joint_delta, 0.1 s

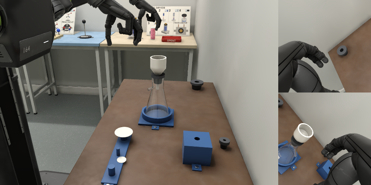R joints 125 45 -106 128 80 -68 73, 446 -88 292, 0 0 -100, 97 26 0, 59, tips 12 3 105, 20 75 105, 5 75 105, -8 33 55, -18 33 50. L joints 126 76 -112 126 74 -74 57, 470 298 272, 0 0 -100, -100 -9 0, 54, tips 13 -6 104, 20 -73 105, 6 -72 105, -8 -34 55, -18 -33 50. Torso joints 681. Camera 602 -724 425, -16 90 -41, 99 17 -1

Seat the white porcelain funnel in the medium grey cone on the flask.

done
